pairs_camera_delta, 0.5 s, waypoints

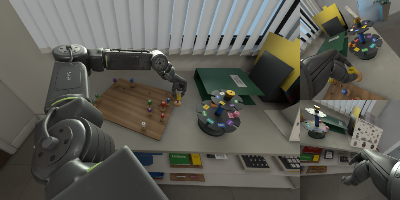R 477 295 201, -22 58 79, 56 -58 59, 26, tips 13 13 104, 13 66 106, 5 37 62, -8 34 56, -18 33 50. L 140 -20 591, 8 86 50, -94 23 -24, 10, tips 13 -21 105, 13 -51 106, 5 -37 56, -8 -35 50, -18 -34 46. Base. Head 49 45. Camera 554, 0 -71 -70

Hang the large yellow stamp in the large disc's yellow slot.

R: position x=+0 y=+0 z=+0 grip=-1 thumb thumb_x=+0 thumb_y=+0 thumb_z=+0 middle middle_x=+0 middle_y=+0 middle_z=+0 ring ring_x=+0 ring_y=+0 ring_z=+0 little little_x=+0 little_y=+0 little_z=+0 | L: position x=+105 y=+10 z=+47 rotation rx=+0.5 ry=+5.5 rz=+4.9 grip=-10 thumb thumb_x=+1 thumb_y=-8 thumb_z=-2 index index_x=+1 index_y=+8 index_z=-2 middle middle_x=+0 middle_y=+0 middle_z=+0 ring ring_x=+0 ring_y=+0 ring_z=+0 little little_x=+0 little_y=+0 little_z=+0 | base forward=+0 left=+0 turn_left=+0.0 | head pan=-0.1 tilt=+0.0
